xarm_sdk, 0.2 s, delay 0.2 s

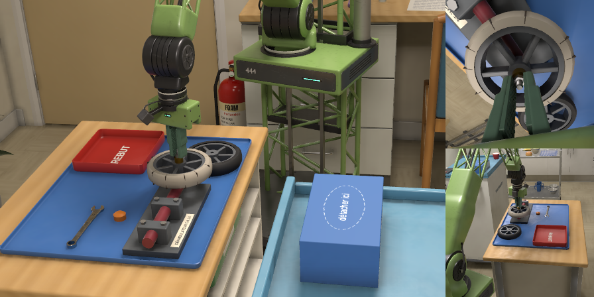R 824 105 847, 0 0 -100, -3 -100 0, 12. Base. Camera 2039 1010 1600, -75 -49 -44, -52 85 -6
arm.set_servo_cartesian([823.8, 105.0, 847.1, -179.9, 0.0, -1.6])
arm.set_gripper_position(101)
base.move(0.0, 0.0, 0.0)

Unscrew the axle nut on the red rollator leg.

arm.set_servo_cartesian([824.7, 105.4, 847.1, -179.9, 0.1, 35.8])
arm.set_gripper_position(79)
